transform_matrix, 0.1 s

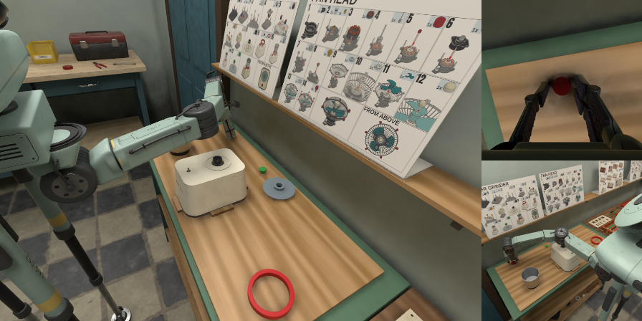R 825 349 37, 27 -5 -96, -17 -98 0, 45. Base. Camera 365 -591 615, 40 71 -58, 88 -47 3
matrix: 0.947 -0.175 0.270 0.825 -0.168 -0.985 -0.046 0.349 0.274 -0.002 -0.962 0.037; gripper: 0.045
base: 0.000 0.000 0.000

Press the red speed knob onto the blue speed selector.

matrix: 0.947 -0.174 0.271 0.825 -0.168 -0.985 -0.046 0.349 0.274 -0.002 -0.962 0.037; gripper: 0.023
